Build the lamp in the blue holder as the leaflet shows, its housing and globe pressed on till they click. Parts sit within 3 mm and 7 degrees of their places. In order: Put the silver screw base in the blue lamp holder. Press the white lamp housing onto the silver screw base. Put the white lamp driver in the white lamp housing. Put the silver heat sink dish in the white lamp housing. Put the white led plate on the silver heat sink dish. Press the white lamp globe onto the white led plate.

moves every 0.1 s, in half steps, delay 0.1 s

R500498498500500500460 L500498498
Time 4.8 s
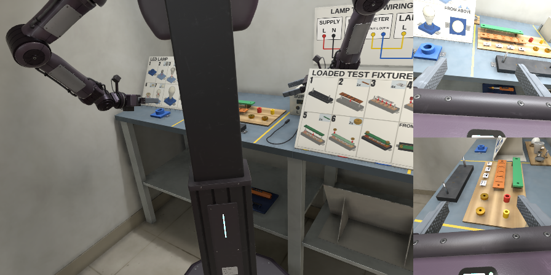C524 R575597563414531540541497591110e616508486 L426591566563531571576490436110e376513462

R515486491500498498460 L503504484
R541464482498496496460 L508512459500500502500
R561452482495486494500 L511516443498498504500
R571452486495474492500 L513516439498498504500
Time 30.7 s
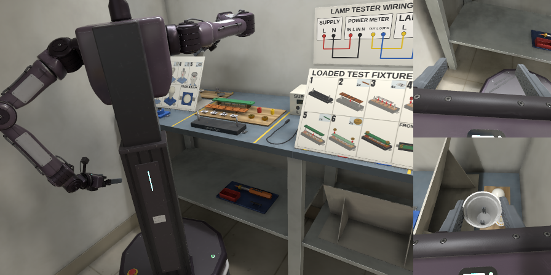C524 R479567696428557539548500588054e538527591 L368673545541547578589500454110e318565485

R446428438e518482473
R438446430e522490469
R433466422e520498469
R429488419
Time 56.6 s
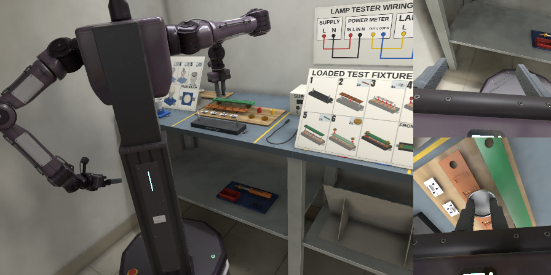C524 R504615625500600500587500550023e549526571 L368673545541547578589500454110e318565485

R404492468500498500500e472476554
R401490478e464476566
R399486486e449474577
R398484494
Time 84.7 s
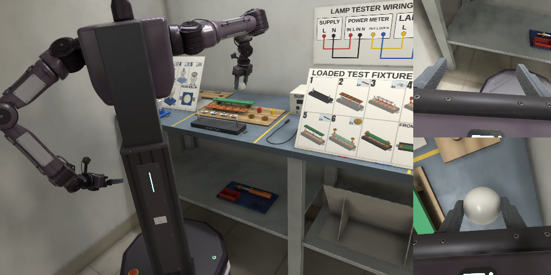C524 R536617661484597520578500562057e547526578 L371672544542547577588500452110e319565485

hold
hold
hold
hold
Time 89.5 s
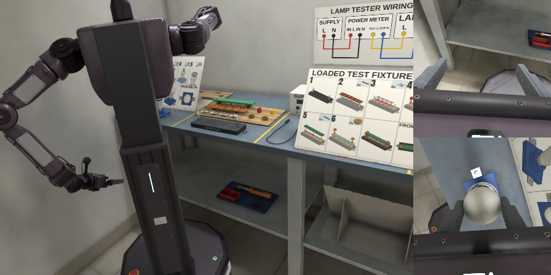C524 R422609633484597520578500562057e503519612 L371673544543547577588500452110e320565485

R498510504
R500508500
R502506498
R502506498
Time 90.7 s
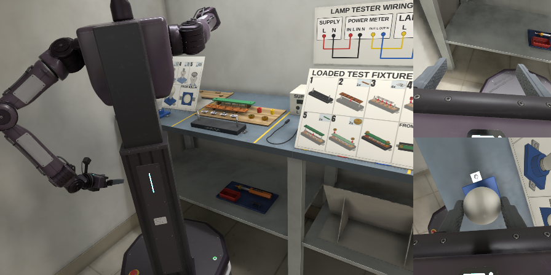C524 R421612634484597520579500562057e501520613 L371673544543547577588500452110e320565485

hold
R508522496
R506516496 L502498500
R506510498498500498500
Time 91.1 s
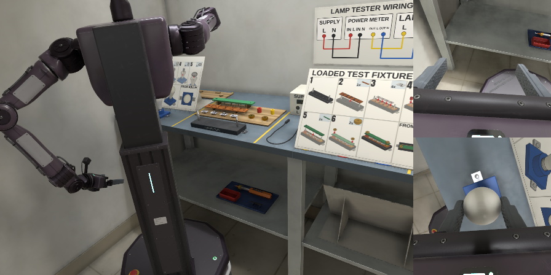C524 R420612634484597520579501562056e501520613 L371673544543547577588500452110e320565485

R506504498
hold
hold
R508504496
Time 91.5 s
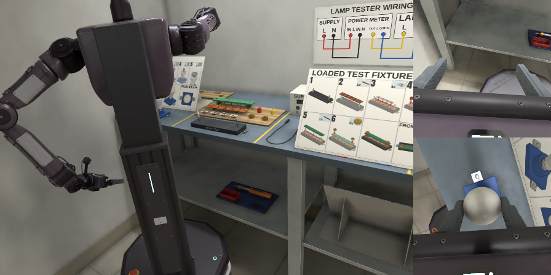C524 R420612634484597519578501562056e501520613 L371673544543547577588500452110e320565485

R510504496500500498516
hold
hold
hold
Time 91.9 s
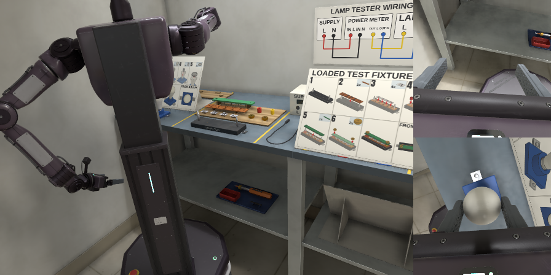C524 R421612634484597519578501562066e502520613 L371673544543547577588500452110e320565485

hold
hold
hold
hold
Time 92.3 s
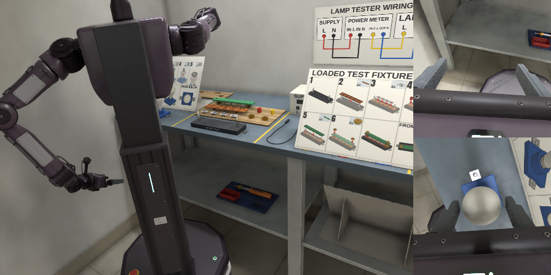C524 R421612634485597519579500562072e501520613 L371673544543547577588500452110e320565485

R508474492
R515450483
R521442473
R527442465
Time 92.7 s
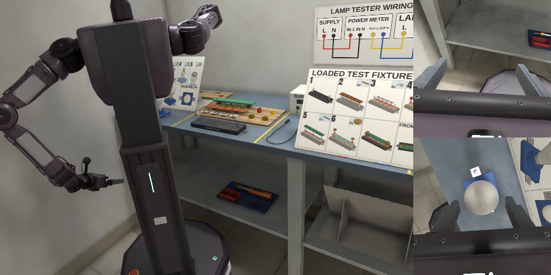C524 R423605632485597519578500562072e504517612 L371673544543547577588500452110e320565485

R536438457
R542436452e545466474
R540444454e539454470
R532456461e527454471
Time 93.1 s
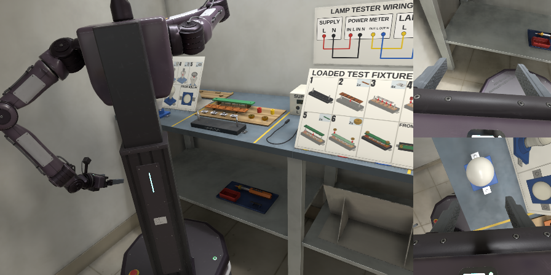C524 R431592622484597520579500562072e512511607 L371673544543547577588500452110e320565485

R517476477e517474483
hold
hold
hold
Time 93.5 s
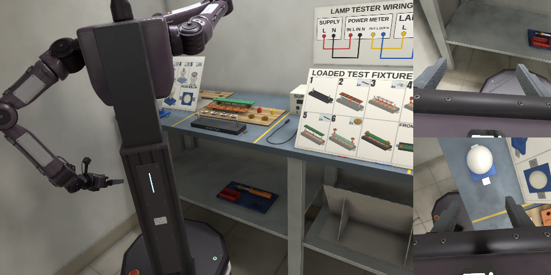C524 R434587618484597519579500562072e516504603 L371673544543547577588500452110e320565485

R502498498
hold
hold
hold
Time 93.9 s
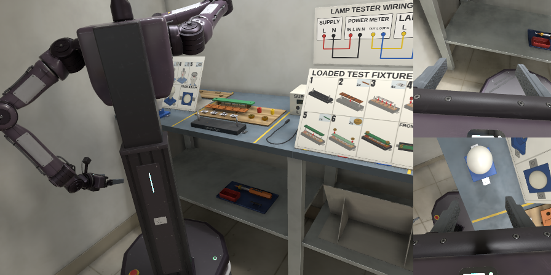C524 R434587618485597519579500562072e516504603 L371673544543547577588500452110e320565485

hold
hold
hold
hold
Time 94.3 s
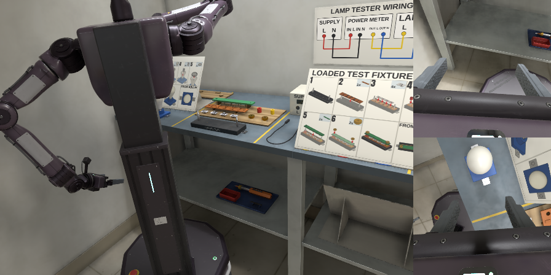C524 R434587618485597519579500562072e516504603 L371673544543547577588500452110e320565485

hold
hold
hold
hold
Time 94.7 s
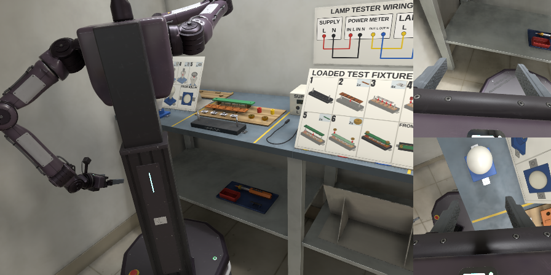C524 R434587618485597519579500562072e516504603 L371673544543547577588500452110e320565485

done
